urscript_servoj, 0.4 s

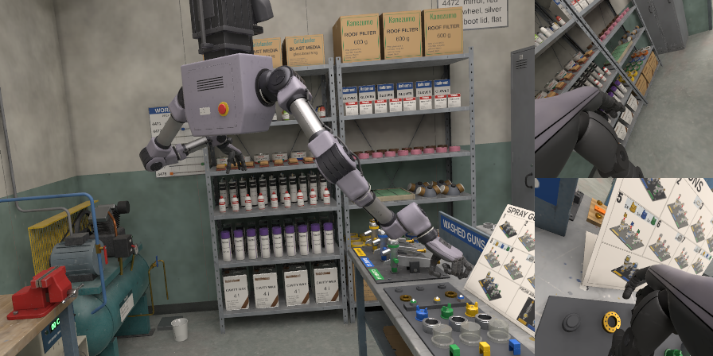R joints -27 40 67 0 -40 99, 185 -679 58, -1 3 -100, 17 -99 -3, 29, tips 15 16 108, 24 76 109, 5 43 74, -11 40 66, -27 38 60. L joints -15 48 137 28 -76 34, 401 362 363, 0 0 -100, -100 0 0, 96, tips 15 12 123, 26 -105 124, 5 -106 125, -16 -106 122, -40 -102 103. Torso joints 734. Base. Camera -1149 -1055 583, 78 62 -13, 61 -79 -8
servoj([-0.4791, 0.6924, 1.1735, -0.0050, -0.6928, 1.7364]) # right
rq_move(178) # right
set_thumb([0.015, 0.016, 0.108]) # right
set_index([0.024, 0.076, 0.109]) # right
set_middle([0.005, 0.043, 0.074]) # right
set_ring([-0.011, 0.040, 0.066]) # right
set_little([-0.027, 0.038, 0.060]) # right
servoj([-0.2696, 0.8316, 2.3930, 0.4820, -1.3296, 0.5913]) # left
rq_move(0) # left
set_thumb([0.015, 0.012, 0.123]) # left
set_index([0.026, -0.105, 0.124]) # left
set_middle([0.005, -0.106, 0.125]) # left
set_ring([-0.016, -0.106, 0.122]) # left
set_little([-0.040, -0.102, 0.103]) # left
set_torso([0.734])
set_base([0.000, 0.000, 0.0000])

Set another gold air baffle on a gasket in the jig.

servoj([-0.4117, 0.6525, 1.0416, -0.0457, -0.6245, 1.7312]) # right
servoj([-0.2685, 0.8286, 2.3930, 0.4816, -1.3315, 0.5893]) # left
set_base([0.000, 0.000, -0.0002])
